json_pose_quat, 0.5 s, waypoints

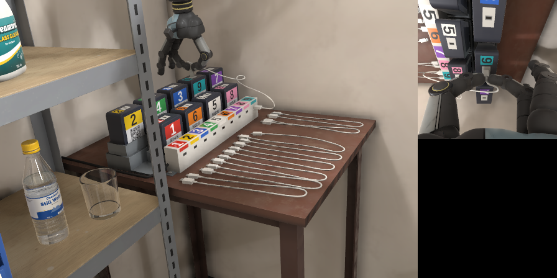R 848 -362 178, 3 -10 -99, 99 -11 4, 4, tips 0 -16 159, 30 94 176, 0 11 161, -30 95 176. Base. Camera 191 823 484, 43 -82 -37, -90 -43 -9
{"arm": {"position": [0.848, -0.362, 0.178], "rotation": [0.048, 0.744, 0.666, -0.023], "gripper": 0.004, "thumb": [0.000, -0.016, 0.159], "index": [0.030, 0.094, 0.176], "middle": [0.000, 0.011, 0.161], "ring": [-0.030, 0.095, 0.176]}, "base": [0.000, 0.000, 0.000]}

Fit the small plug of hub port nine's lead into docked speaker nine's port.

{"arm": {"position": [0.848, -0.362, 0.177], "gripper": 0.018, "thumb": [0.000, -0.023, 0.158], "index": [0.030, 0.122, 0.159], "middle": [0.000, 0.021, 0.160], "ring": [-0.030, 0.124, 0.158]}}
